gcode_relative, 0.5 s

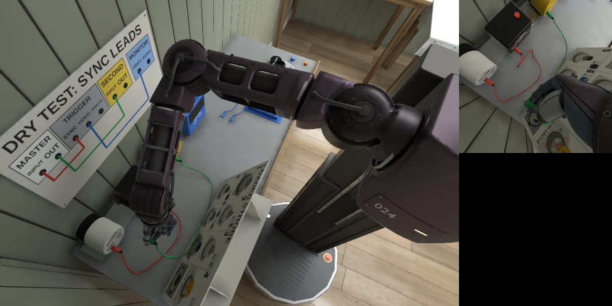R 406 -403 983, 70 10 -71, -70 -12 -71, 8, tips 11 29 104, 19 49 105, 5 50 105, -9 35 47, -18 35 42. Base. Camera 402 -196 1644, -42 -26 -87, -59 81 5

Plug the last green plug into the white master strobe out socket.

G91 G1 X-1.3 Y-0.1 Z0.5 A0.0 B0.0 C0.0 S0.0
M100 (base) 12.3 -0.1 0.0
